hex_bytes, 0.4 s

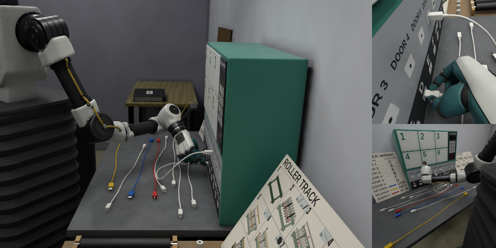R 78 513 1256, 67 74 1, -9 10 -99, 0, tips 11 39 122, 16 60 125, 7 45 63, -10 43 56, -22 42 51. Base. Camera 1386, 1 28 96, 100 -2 0

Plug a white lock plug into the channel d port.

7CE82A7DA7F57FE67AFFF7F378B8597E888485B800800800800800800800800800800800800
